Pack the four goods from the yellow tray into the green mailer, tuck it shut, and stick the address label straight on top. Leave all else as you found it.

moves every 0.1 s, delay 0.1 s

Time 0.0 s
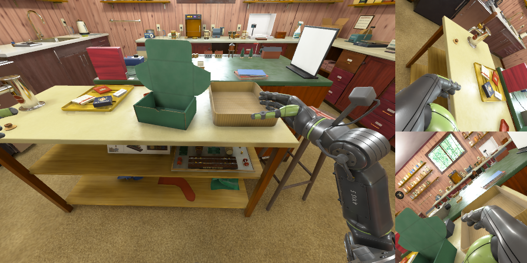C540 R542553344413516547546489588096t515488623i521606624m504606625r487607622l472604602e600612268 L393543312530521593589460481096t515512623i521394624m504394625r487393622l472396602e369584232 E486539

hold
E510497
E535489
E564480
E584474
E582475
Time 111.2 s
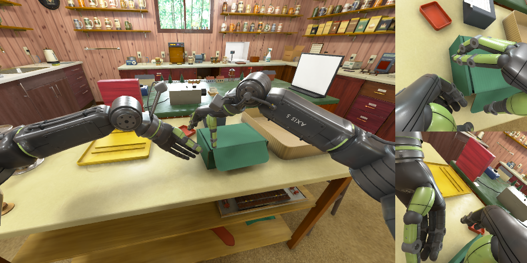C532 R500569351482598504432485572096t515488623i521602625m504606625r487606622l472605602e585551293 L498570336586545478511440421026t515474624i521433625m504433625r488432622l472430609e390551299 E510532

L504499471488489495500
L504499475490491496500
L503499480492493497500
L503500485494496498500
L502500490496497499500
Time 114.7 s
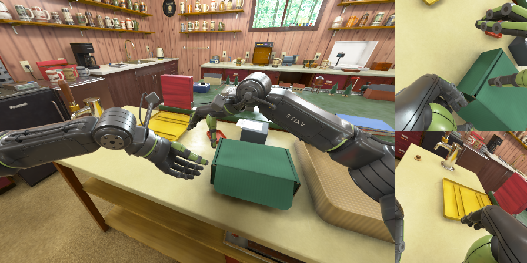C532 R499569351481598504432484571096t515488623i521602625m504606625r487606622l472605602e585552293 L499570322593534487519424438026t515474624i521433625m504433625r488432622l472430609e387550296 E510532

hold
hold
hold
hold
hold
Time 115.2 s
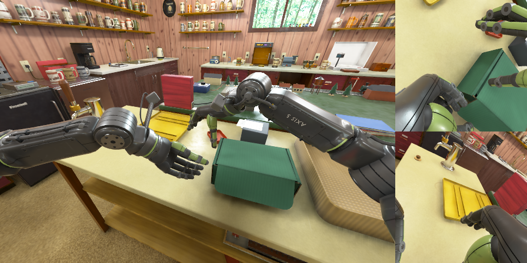C532 R500569351481598504432484571096t515488623i521602625m504606625r487606622l472605602e585552293 L500570322593534487519424438026t515474624i521433625m504433625r488432622l472430609e388550296 E510532

L501503499
R502499498 L501508499
L502515498501500500500
R503500498 L503521498
R503501497500499500500 L505524498
R503504497 L508524498501500500500
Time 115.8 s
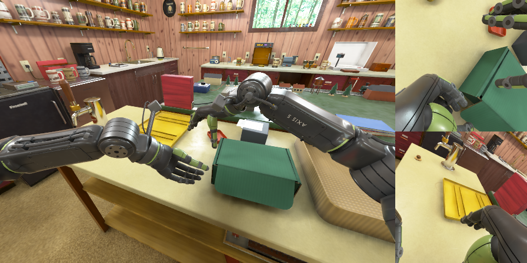C532 R500569351481598504432484571096t515488623i521602625m504606625r487606622l472605602e586552293 L500576322593534487519424438026t515474624i521433625m504433625r488432622l472430609e387553296 E510532

R503508498 L512521497
R502511498 L514515497
R501513499 L516510497
R501513499 L516506497
R501512499 L515503497e513499511
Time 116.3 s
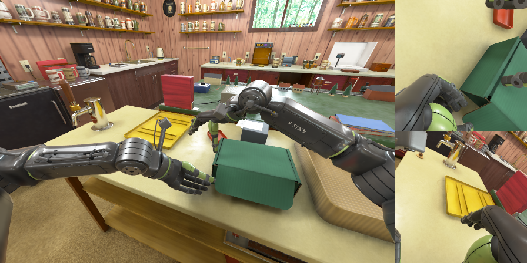C532 R501574350481598504431484571096t515488623i521602625m504606625r487606622l472605602e587555292 L506586321593534487519425437026t515474624i521433625m504433625r488432622l472430609e392558301 E510532

R501510499 L513502497e511496509
R501508499 L509500497e510500507
R501506499 L506500498e506500504
R500507499 Le504500502
R501508499
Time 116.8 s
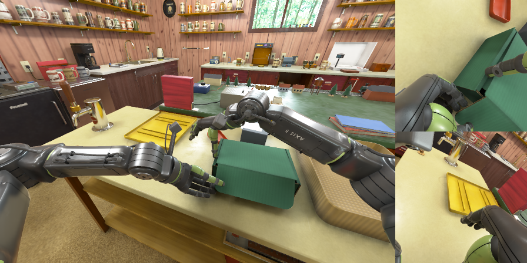C532 R501579350481598504431484570096t515487623i521602625m504606625r487606622l472605602e588558292 L512588320593534487519425437026t515474624i521433625m504433625r488432622l472430609e397558305 E510532

hold
Rt501501501
Lt500495500i500505500m500505500r500506500l500505500
Rt502502501
Lt500495500i500505500m500505500r500506500l500505500
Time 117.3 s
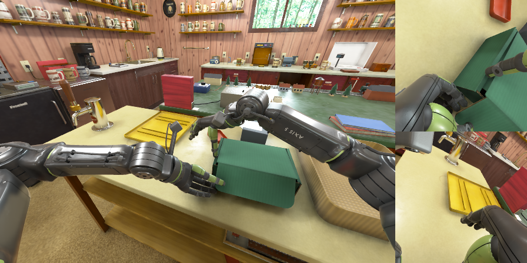C532 R501578351482598503431486571096t514487623i521602625m504606625r487606622l472605602e588557293 L512588321593534487519425437024t515473624i521434625m504434625r488433622l472431609e398558305 E510532

Lt500495500i500505500m500505500r500506500l500505500
Lt500495500i500505500m500505500r500506500l500505500
Lt500495500i500506500m500505500r500506500l500505500
Lt500495500i500506500m500505500r500506500l500505500
Lt500495500i500506500m500505500r500506499l500505500
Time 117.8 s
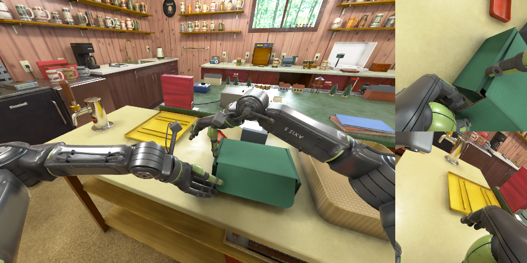C532 R501578351483598503431486571096t515487623i521602625m504606625r487606622l472605602e587557293 L512588321593534487519425437007t515465625i521443626m504442625r488443622l472440609e397558305 E510532

Lt500499500i500505500m500503500l500505500
Lt501489496i499505498m500503498r500503500l501505500
Lt502479491i499509495m501505497
Lt504471487i499513493m501507496
Rt501502501 Lt504474488m501508496l500501500
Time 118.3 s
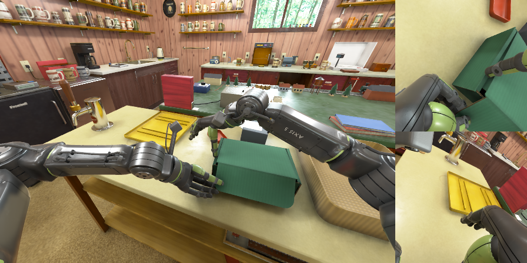C532 R501578351483598503431486571096t515487623i521602625m504606625r487606622l472605602e587557293 L512588320593534487519425437000t515461624i521448625m504444626r487450622l473447609e397558305 E510532

Li499514493m500510495r500501500l500501500
L500499500i498514494
Ll500501500
hold
Rt502502501
L500498500
L500497500
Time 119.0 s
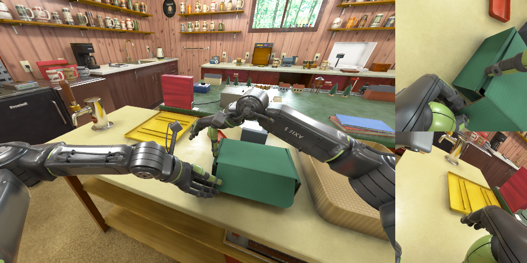C532 R501578351483598503431486571096t515488623i521602625m504606625r487606622l472605602e587557293 L512588321593534487519425437000t515459624i521448625m504444626r487451622l473449609e398558305 E510532

L500494500499499500500
L500492500
L500490500498499500500
L500490501
R500505499 L500490501498499501500
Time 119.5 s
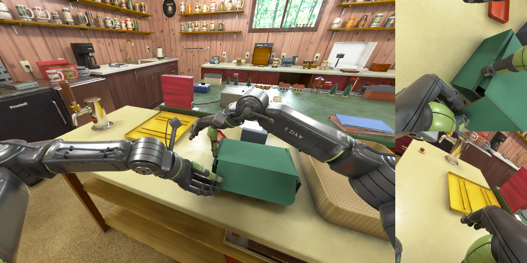C532 R501578351483598503431486571096t515488623i521602625m504606625r487606622l472605602e587557293 L512585320593534487519423439000t514459624i521448625m504444625r487451622l473449609e398556306 E510532

R500501499 L500490501497499501500
R500494499 L500490501497498500500
R501484498t500507501i500497500m500494500r500495500l501496502 L500490500497498500500
R502475497502502501500t499513501i500490500m500488500r500489500l501491505 L500491500497499500500
R505471496502504501500t499513500m500488500r500489500 L501492500497499501500
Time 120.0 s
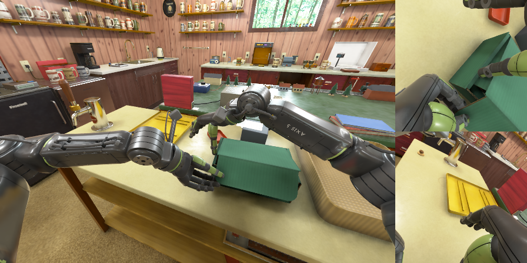C532 R501574350482598503431485571093t516492624i521598627m504602625r487603622l472602604e587556292 L512580321593534488521421443000t514459624i521448625m504444625r487451622l473449609e398554305 E510532

R508472494503508502500i500494498m500488500r500489500l500494503 L501492500
R512474493503512502500t500503498i500493499m500488500r500489500l500492503 L501492500498499500500
R516477491504515502500t499504498i500489500m500488500r500489500l500491502 L501492500497499500500
R517478490504517502500i500494500m500495500r500496500l500490502 L501491500496498500500t505476489m501511495
R517478490505518502500t500505500i500495500m500497500r500495500l500494500 L501490501496498500500
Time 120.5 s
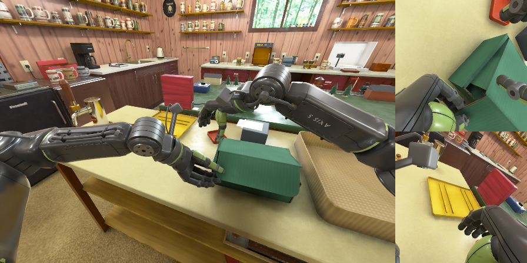C532 R507561347481597513447478582062t515506624i521583625m504582625r487585622l473587609e592548289 L512576321593534487523418447000t514459624i521448625m504444625r487451622l473449609e399552306 E510532

R517479490504518502500t500505500 L501489502495498499500
R517480490504517502500t500502500i500499500l500499500 L501488502495498499500
R516479490504517502500t500508500i500496500m500498500 L501487502494498500500
R514478491505518502500t500503500i500499500m500499500 L502486503493497500500
R512478491505518502500t500507500i500497500m500498500 L502484504493497499500
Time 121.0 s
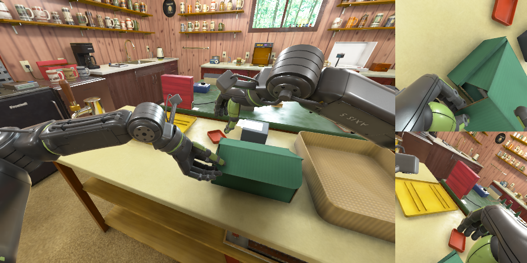C532 R516550343483595527477470592051t515514624i521579625m504580625r487581622l473583609e597540284 L513570322594532487524413457000t514459624i521448625m504444625r487451622l473449609e400549307 E510532

R509478490504517502500t500499500i500502500m500501500 L502483506491497499500e505492502
R507478490504517503500m500501500 L502481507489496499500e506490502
R507478491504518502500m500501500 L503479508488496500500
R507478491504517502500 L503479510488496500500
R505479492504515502500 L503478511487495499500
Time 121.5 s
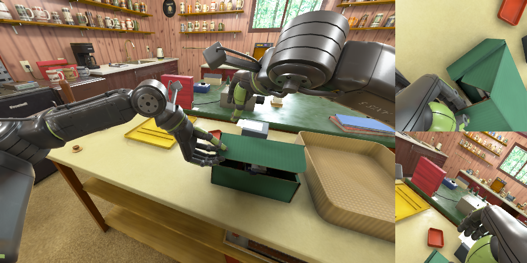C532 R521538340490591539509461592052t515514624i521580625m504581625r487581622l473583609e595530282 L514560326595529486525406475000t514459624i521448625m504445625r487451622l473449609e404545308 E510532

R504483493503513501500 L504479512487495499500
R503488495502510501500 L504481512487496499500
R502492496501506501500 L504483512488496499500
R502496497501503500500 L503485511489496500500t505476489r500501499
R501498498 L503487510491496500500
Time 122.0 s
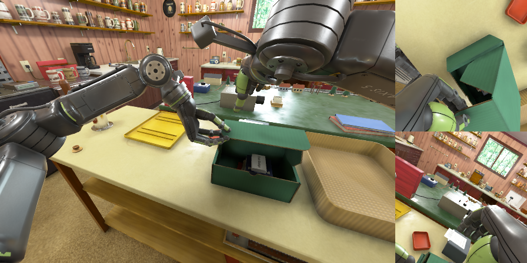C532 R523532338495589545527458587052t515514624i521580625m504581625r487581622l473583609e590523281 L516551331596525486525403497000t515460624i521448625m504445625r487451622l473449609e411542311 E510532

L502491507494497500500
L501494504496498500500
hold
hold
hold
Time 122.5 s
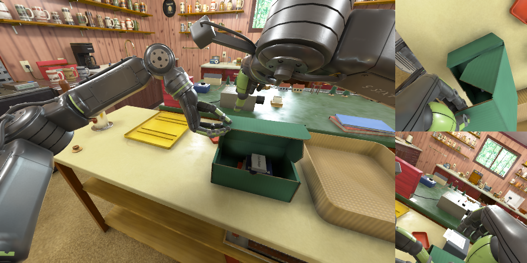C532 R523532337496589545527457586052t515514624i521580625m504581625r487581622l473583609e590523281 L517547334596524486525404508000t515460624i521448625m504446625r487451621l473449609e415540312 E510532

hold
hold
R499499500
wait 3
Lt503487495i499507497m500504498
Lt500499500i500500501m500501500
Lt500502500i500498500m500498500r500498500l500498500
Lt500504500i500494501m500496500r500496500l500495500
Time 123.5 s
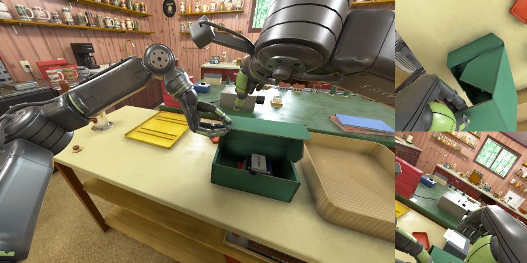C532 R523531338496589545527457586052t515514624i521580625m504581625r487581622l473583609e590523281 L517547334596524486525404508000t515460624i520448625m504445625r487451621l473449609e415541312 E510532

Lt500510499i500488498m500489500r499486500l500485500
Lt501511500i500485498m500491501r500487500l500486500
Lt500507500i501489498r501491500
Li500496500r501494501l500495500
L499499499i500501501l500498500
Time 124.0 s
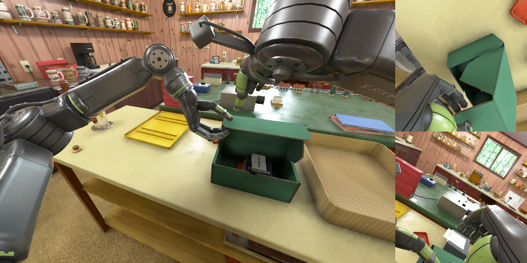C532 R522532337496589545527457586052t515514624i521580625m504581625r487581622l473583609e590523281 L516547335596524487525404508021t515472624i521435625m504435625r487438621l473435609e415540312 E510532

L496499500t500499500i500502500
L491499500
L486498500
L483499502501501500500t500512501i500488500m500488500r500488500l500488500
L482500503503503500500t500524500i500477500m500480500r500478500l498476499
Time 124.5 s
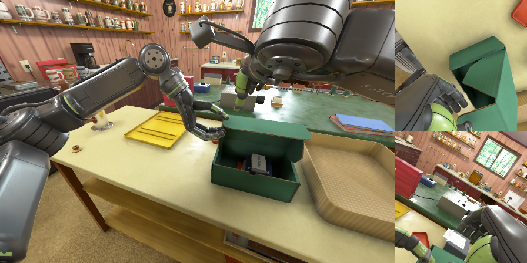C532 R522531337496589545527457586052t515514624i521580625m504581625r487581622l473583609e590523281 L513547335596524487525404508022t515472624i521435625m504434626r487434622l472432609e412541311 E510532

L483502505506505499500t500534500i500467500m500473501r500467500l499471495
L486504507509508498500t501527499i500474499m500472500r500475501l500479494
L488505509511511498500t500518498m500479499r500482499l501487494
L490506510512512498500i500494499
L492507511513513498500t500503499i500496499
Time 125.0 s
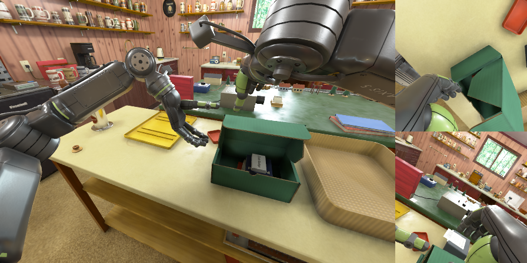C532 R523531337496589545527457586052t515514624i521580625m504581625r487581622l473583609e590523281 L505548338595523479523403493096t515509624i521398625m503398626r487397623l471398604e407545310 E510532

L492507511513513497500l500498499
L492506510514513497500
L492506510514513497500
L492506510514513498500e499505500
L492507510513513498500e499504500
